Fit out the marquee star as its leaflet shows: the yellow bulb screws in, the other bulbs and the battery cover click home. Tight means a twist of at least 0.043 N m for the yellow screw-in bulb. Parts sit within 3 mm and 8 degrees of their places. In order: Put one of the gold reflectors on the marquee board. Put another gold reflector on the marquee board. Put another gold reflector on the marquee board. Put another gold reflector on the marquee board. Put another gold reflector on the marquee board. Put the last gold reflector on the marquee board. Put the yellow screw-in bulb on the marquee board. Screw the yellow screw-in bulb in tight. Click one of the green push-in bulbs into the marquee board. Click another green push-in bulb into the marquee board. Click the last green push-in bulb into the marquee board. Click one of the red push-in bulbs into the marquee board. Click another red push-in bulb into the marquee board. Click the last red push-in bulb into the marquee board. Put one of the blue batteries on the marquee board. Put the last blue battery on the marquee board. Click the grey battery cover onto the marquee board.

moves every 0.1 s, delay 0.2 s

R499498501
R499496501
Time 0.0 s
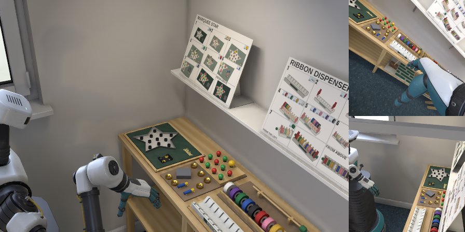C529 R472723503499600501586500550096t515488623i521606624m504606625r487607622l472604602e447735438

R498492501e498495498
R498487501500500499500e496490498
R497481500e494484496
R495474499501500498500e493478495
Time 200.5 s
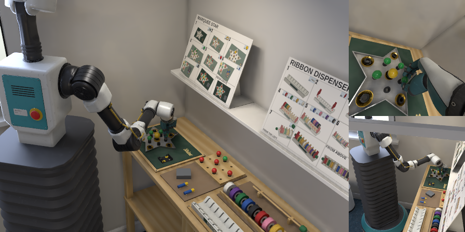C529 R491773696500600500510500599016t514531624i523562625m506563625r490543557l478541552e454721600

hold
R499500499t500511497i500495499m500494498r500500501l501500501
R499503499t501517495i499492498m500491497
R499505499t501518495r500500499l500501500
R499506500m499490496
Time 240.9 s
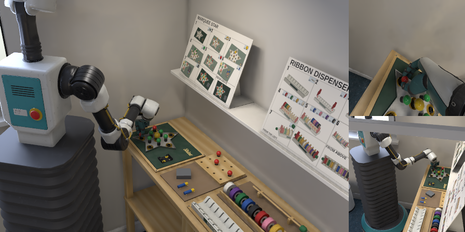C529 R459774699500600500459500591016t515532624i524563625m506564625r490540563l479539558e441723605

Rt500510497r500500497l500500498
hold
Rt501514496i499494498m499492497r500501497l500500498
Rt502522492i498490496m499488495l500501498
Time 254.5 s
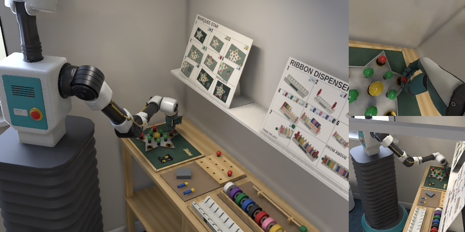C529 R498773707501600500520500598016t515531624i524562625m506562625r490543557l478542552e454714614

R498505500r499500500l501500500
R498506499t501519494i499491498m500490496l500501499
R499507499t502520493i498491498m500490496r500501499
R499510498t502523492i498490497m500488495
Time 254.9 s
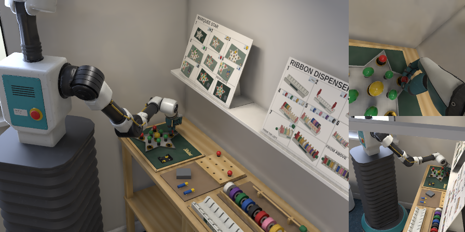C529 R498774707501600500520500598014t515532624i524561625m506561625r490543557l478541552e454713615

Rt503526490i498489496
Rm499487495r500500499
R499505498
R499501498
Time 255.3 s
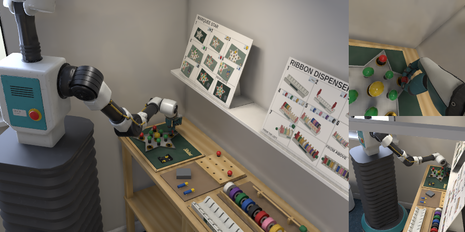C529 R498775707501600501520499598014t515532624i524560625m506561625r490543557l478542551e454713616

R499498499
R499495499
hold
R499495499
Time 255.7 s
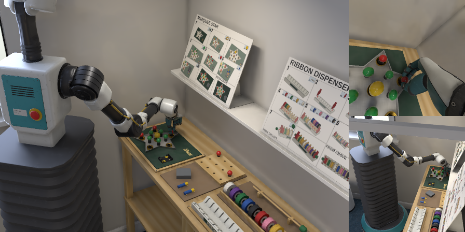C529 R498775707501600500520500598013t515532624i524560625m505560625r490543556l478542551e454713615

hold
hold
R499495499t501513496i499494498m500494497
Rt500499500i500499500m500499500
Rt500497500i500502500m500502500
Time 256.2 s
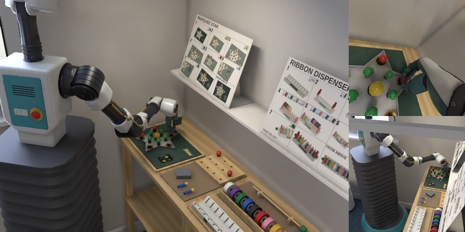C529 R498774707500600500520500598012t515533624i525560625m505560626r490543556l478542551e454714615

Rt500495500i500505500m500505500
Rt500491500i500510500m500511500r500499502l500500501
Rt500493500i499508500m501509500r500497503l501497503
Rm501505500r500499505l500499503
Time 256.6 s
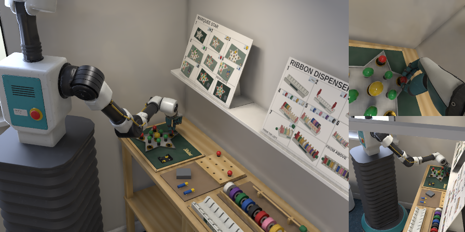C529 R498773707501600500520500598020t515529624i525563625m505564626r490543556l478542551e454714615

Rr500499503l501498505
R498497499r500500502l501499504
R498494499r500501504l501499504
R499490499r500500504
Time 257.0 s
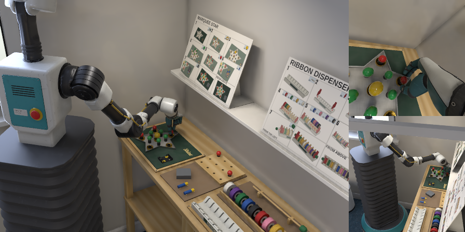C529 R498773707501600500520500598032t515523624i524570625m506571626r490541561l478540556e454714615

R499485499l500500502
R502481496500501500500
R507478489r500499501
R517481477500502500500r500499501
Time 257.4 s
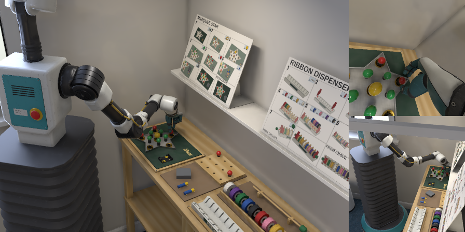C529 R497770707501600500520500598032t515523624i524570625m506571626r490541565l479539559e454714614

R529489462500505500500
R538496450500507500500r500500501
R541498445500507500500
R542498445500507500500
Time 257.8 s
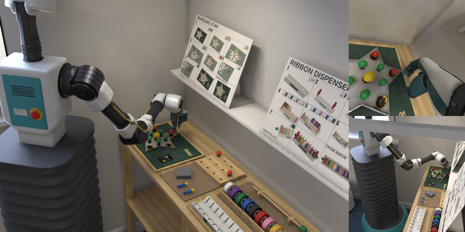C529 R506764696501600500525500597032t515523624i524570625m506571626r490540566l478539559e460716605

R542498445500508500500
R542498445500508501500
R542498445500508500500
R542498445500507500500
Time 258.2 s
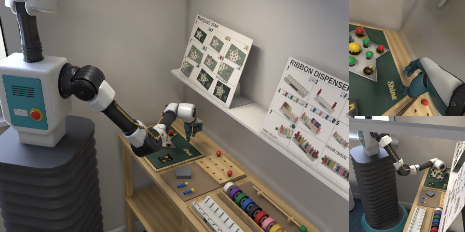C529 R523764674501600500535500594032t515523624i524570625m506571626r490540566l478539560e474713584

R542498445500507500500
R542498445500508500500
R542498445500508500500
R541498446500508500500
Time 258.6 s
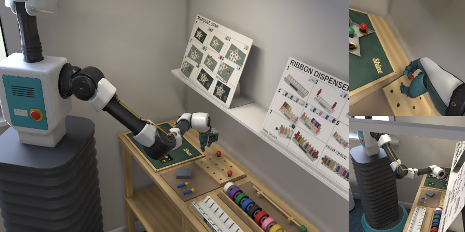C529 R541764653500600500545500590032t515523624i524570625m506571626r490540566l478539560e487701565

R541498448500507500500
R536501454500507500500
R529504462500506500500
R519509474499504500500
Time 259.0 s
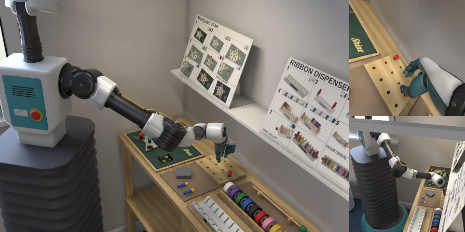C529 R558764632500600501554499584032t515523624i524570625m506571626r490540566l478539560e496685555

R508512487499503499500
R500511497
R497507500
R498502501
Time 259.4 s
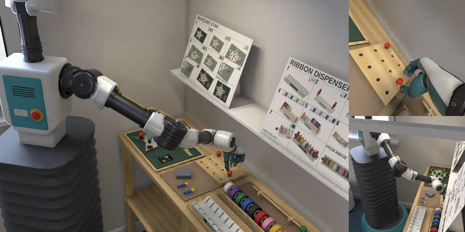C529 R565769623500600501558499581032t515523624i524570625m506571626r490540566l478539560e497683554

R498500500
hold
hold
hold
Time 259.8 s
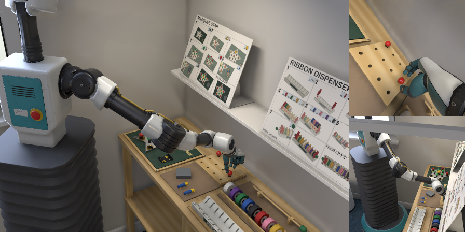C529 R565771623501600500559499581032t515523624i524570625m506571626r490540566l478539560e495686555

hold
hold
R497498501
hold
R497497501
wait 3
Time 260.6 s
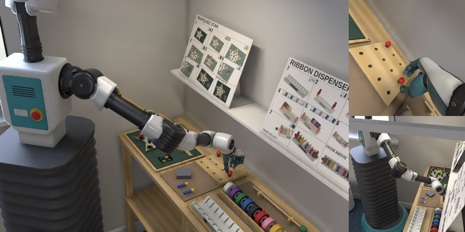C529 R564771623501600500559499581032t515523624i524570625m506571626r490540566l478539560e495687555

R499500501
R500502501500500501500
R499505501
R498506500
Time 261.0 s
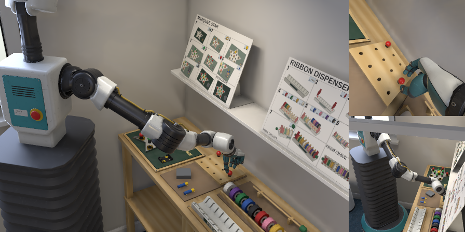C529 R565771623501600500559499581032t515523624i524570625m506571626r490540566l478539560e495687555

R498507500
R498506500
R498505501
R498503500
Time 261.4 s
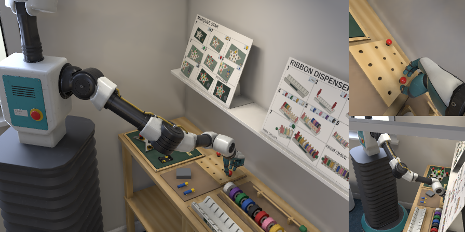C529 R565774623500600500559500581032t515523624i524570625m506571626r490540566l478539560e494690558

hold
R498499500
hold
Rt500511500i500489500m501487499
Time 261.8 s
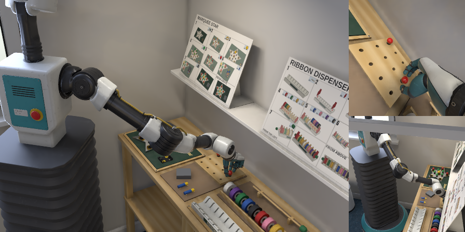C529 R565776623500600500559500581032t515523624i524570625m506571626r490540566l478539560e493692559

hold
Rt500511500i500489500m500489499
Rt500498500i500497500m499500500
Rt501504498i499499499m499498498r500500499
Rt501509497i499498499m500495498r500500497l501500498
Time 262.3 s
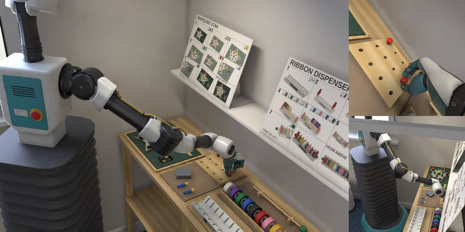C529 R565776623500600501559500581017t515530625i524561626m507562626r490540566l478539560e493692560

Rt501508498m500496499
Rm500496499r500500497l501500497
Ri499496499r500500497
Rr500500497l500500497
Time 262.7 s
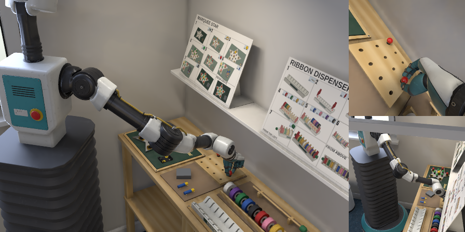C529 R565776623500600500559500581016t515531624i524562626m506562626r490540564l479539558e493692560

Rr500500497
hold
Rr500501498l500501498
hold
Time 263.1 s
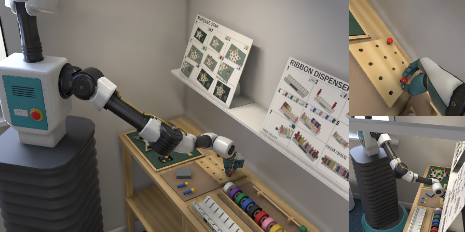C529 R565776623500600500559500581016t515530624i523561626m506561626r490540560l479539555e493692560

R498495500
R498493500t500506499r499501499l500501499
R498489500
R498487501
R498483500
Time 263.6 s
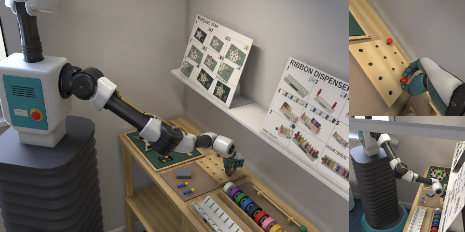C529 R565775623500600500559500581016t515530624i523561626m506561626r490541558l479540553e493691559

R497481501
R492478504
R483478509500497500500
R468485518500490500500
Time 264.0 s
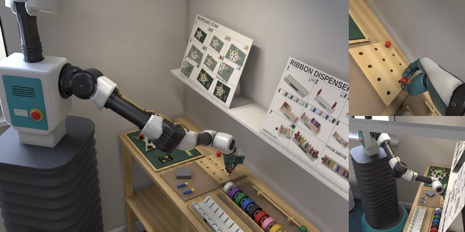C529 R565770623500600500559500581016t515530624i523561626m506561626r490542558l478541552e496686556

R455492525500483500500
R445497532500478500500
R440497535500476500500t499508498r500501499
R437498536500475500500m500496498l500501499
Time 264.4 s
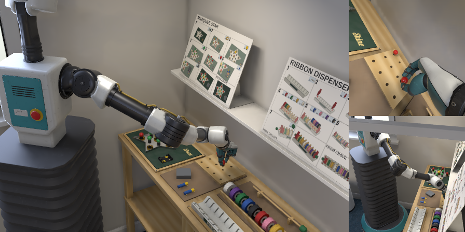C529 R554765629500600500549500587016t515530624i523561626m506561626r490542558l478541552e498678552

R436498537500474501500r500501498
R438498536500474501500t500507498r500501499
R437498537500474501500t501508498
R438498537500474500500t501509497i500496498m500495498
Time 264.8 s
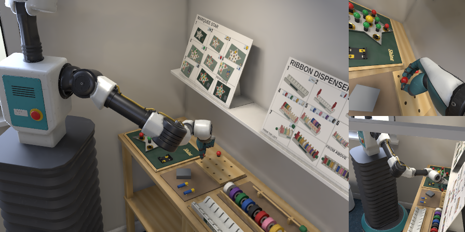C529 R534764641501600500521500598016t514530624i523561626m506561625r490542557l478542552e495685552

R438498537500474500500
R438498537500474500500t501507498r500500499
R439499536500474500500i499497500m500496499
R441499535500475500500
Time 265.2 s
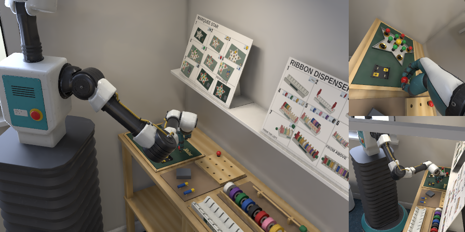C529 R506764658500600500481500598015t514531624i524560625m506561625r490543556l478542551e486701560

R443499533500477500500t500506499r500500501
R451500529500480501500
R461502523499484500500
R476506514499488500500
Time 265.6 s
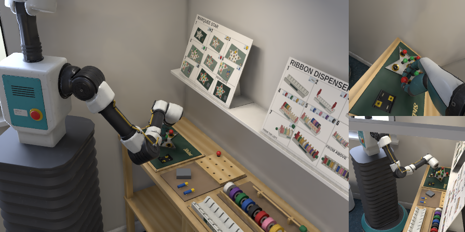C529 R483764672500600500449500586016t514530624i524561626m506561626r490543556l478542551e470717577

R488510506500492500500
R496509501
R498505500
R499502500500500500500
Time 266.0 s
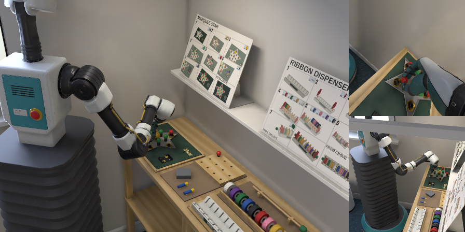C529 R472767678500600500434500575016t514530624i524560626m506561626r490543557l478542551e460721588

hold
R499500500
hold
hold
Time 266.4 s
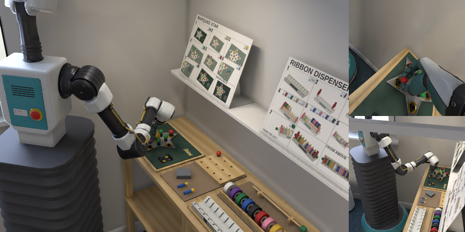C529 R471769678500600500433500574016t514530624i524560626m506561626r490543557l478542551e460721589

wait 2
R500498499
R501499499
hold
R500499499
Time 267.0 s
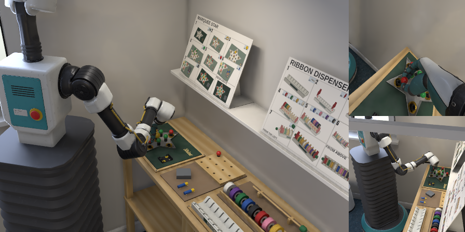C529 R472769678500600500433500574016t514530624i524560626m506561626r490543557l478542551e460721589

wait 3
R498500500
R497501501
R497503501
R498503501
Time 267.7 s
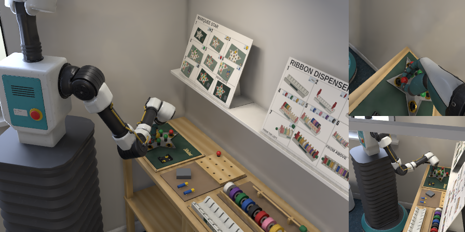C529 R472770678500600500433500574016t514530624i524560626m506561626r490543557l478542551e460721589

R499504500
R499504500
R499503499
R499502500t502506498l501499501
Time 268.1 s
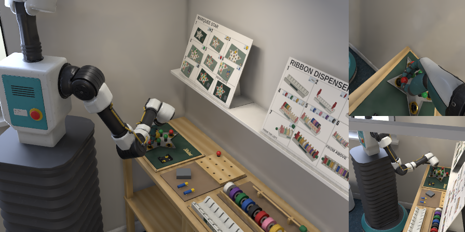C529 R472771678500600500433500574016t514530624i524560626m506561626r490543557l478542551e459721589

hold
hold
hold
R499501499t500508498i499496498m500496498
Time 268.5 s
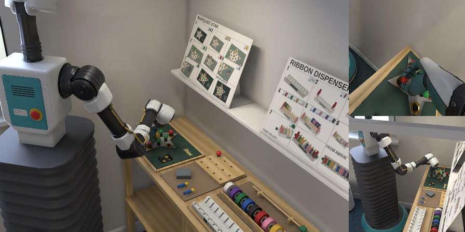C529 R472773678500600500433500574016t515530624i524560626m506561626r490543557l479541552e459721590

R499503500t500514496i499494497m499493496
R498505500t501518495i499492497m499491496
R499506500r500500499l500501499
R499508499t502520494i499492498
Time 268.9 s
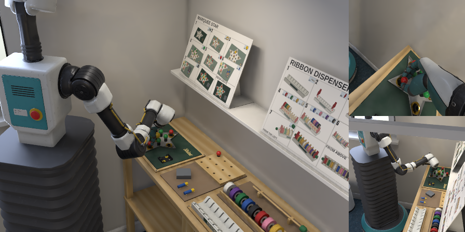C529 R472774678500600500433500574015t515530624i523560625m506560625r490543557l479541552e458721590

R499510499t502522493i498490497m500491496
R499510499t502525491i498489496m500489495
Rt503526490
R499505500i498489496m499488495
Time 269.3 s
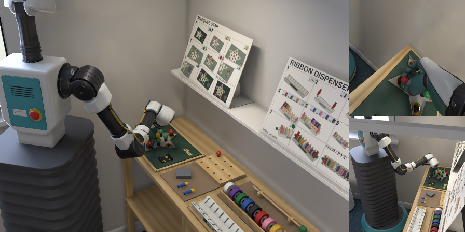C529 R471775678500600501433500574014t515531624i524559625m506560625r490543557l478542551e458721590

R499501499
R499498500
R499495500
R498495500
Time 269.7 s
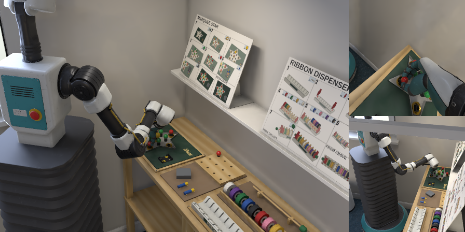C529 R472775678500600500433500574013t515531624i524559625m505559625r490543556l478542551e458721590

hold
Rt503526490i497487495m501487494r500501499
hold
R499496500
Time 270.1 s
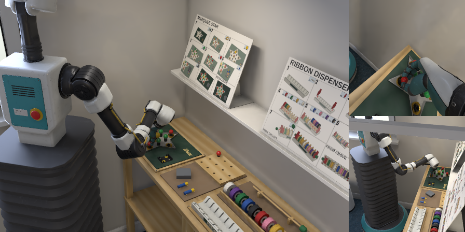C529 R471774678500600500433500574013t515532624i524559625m505559625r490543556l478542551e458722590

Rt501514496i499493498m499493497
R499495499t499500500i501500500m499500500r500499500
Rt500498500i500502500m499502500
Rt500496500i500505500m499505500
Rt500491500i500510500m499510500r500499502l500499501
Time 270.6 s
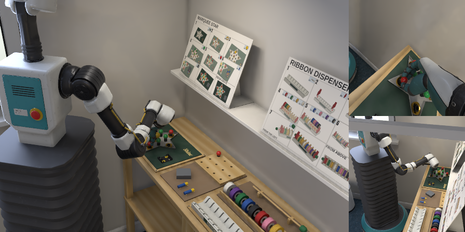C529 R471774679500600500433500574014t515531624i524559625m506559625r490543556l478542551e458721590

Rt500493500i500509500m500509500r500497503l500500503
Rt500496500r500498506l500499504
Rm501502500r500499504
R499498500r500500503l501498505
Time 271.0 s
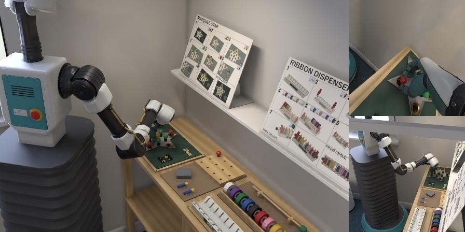C529 R471773678500600500433500574030t515524624i524568625m505568625r490541558l478541552e458721590

R499495500r500500502l501498503
R499490500r500500502l501499503
R499486500r500500502
R502483499r500500502l500500501
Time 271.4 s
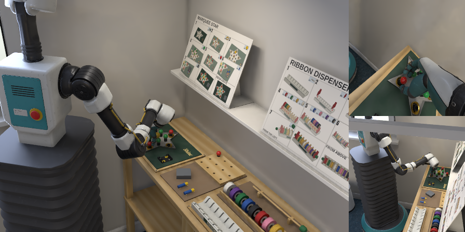C529 R471773678500600500433500574033t515523624i524570625m506570625r490540563l479539558e458721590

R507480498500502500500r500500502l500500501
R518482496500507500500
R530488494500514500500
R543495491500522500500
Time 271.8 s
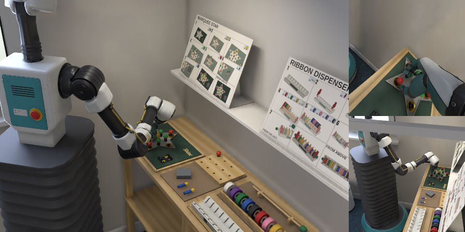C529 R473767678500600500434500575033t515523624i524570625m506570625r490540565l479539559e461720588

R554498488500528500500
R561498487500532499500
R566498486500535499500
R566498487501535499500
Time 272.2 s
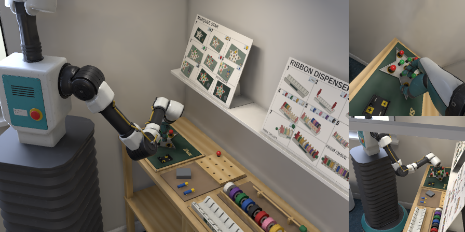C529 R489764675500600500456500590033t515523624i524570625m506570625r490540566l479539560e471716581

R566499487501536499500
R567499486500536499500
R567499486500536499500
R566498487500535499500
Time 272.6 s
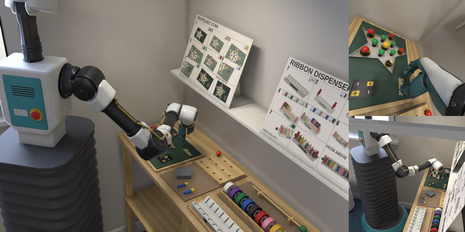C529 R515764670500600500503500600033t515523624i524570625m506570625r490540566l479539560e480709575

R563498488500534499500
R556500489500531499500
R545505491500526499500
R529510494500519499500
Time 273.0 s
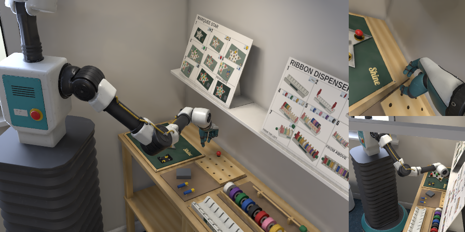C529 R542764665499600500549500587033t515523624i524570625m506570625r490540566l479539560e484706579

R513514497499513499500
R502513499499508499500
R498508500
R498503500
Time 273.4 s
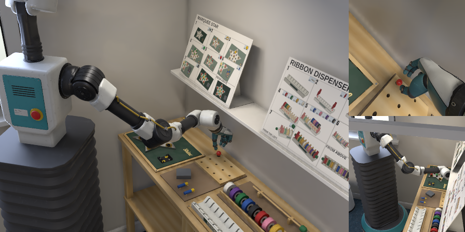C529 R556768662499600500572500570033t515523624i524570625m506570625r490540566l479539560e483705588

R498500500500500499500
hold
hold
hold
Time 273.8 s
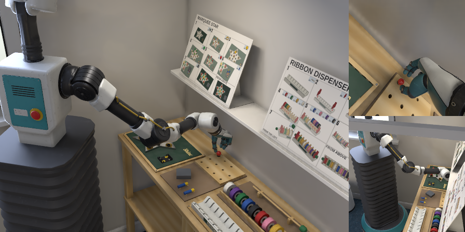C529 R556771662500600500574500567033t515523624i524570625m506570625r490540566l479539560e481706590

hold
R498497499
hold
R498497499
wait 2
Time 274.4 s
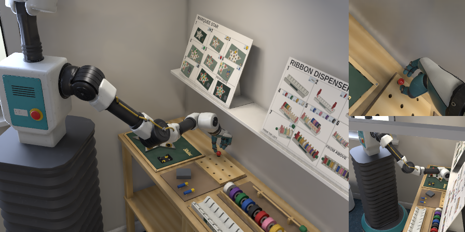C529 R556771662500600500574500567033t515523624i524570625m506570625r490540566l479539560e481706590

hold
R498502500
R498505499
R498508499
R499508499
